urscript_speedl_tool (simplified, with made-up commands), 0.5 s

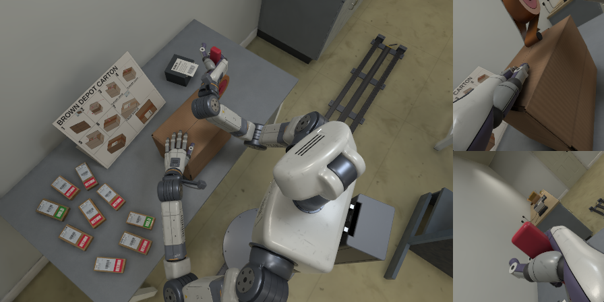R -45 776 713, -49 0 87, 87 1 49, 0, tips 38 39 121, 19 34 76, 6 32 75, -8 27 73, -18 28 74. L -141 1068 424, -1 93 36, -1 36 -93, 30, tips 55 -104 74, 27 -143 97, 4 -153 102, -18 -144 97, -40 -122 85. Base. Camera 1227, 3 92 40, 100 -3 0

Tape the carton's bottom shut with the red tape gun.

right: speedl(in_tool([0.083, -0.060, 0.016, 0.37, -0.09, -0.07]), a=5)
right: rq_move(255)
right: set_thumb([0.003, 0.000, -0.001])
right: set_index([0.000, 0.000, 0.000])
right: set_middle([0.000, 0.000, 0.000])
right: set_ring([0.000, 0.000, 0.000])
right: set_little([0.000, 0.000, 0.000])
left: speedl(in_tool([0.000, -0.001, -0.002, 0.00, 0.00, 0.00]), a=5)
left: rq_move(214)
left: set_thumb([0.000, 0.000, 0.000])
left: set_index([-0.001, -0.003, -0.002])
left: set_middle([0.000, -0.002, -0.002])
left: set_ring([0.000, -0.003, -0.001])
left: set_little([0.000, 0.000, 0.000])
set_base([0.000, 0.000, 0.000])
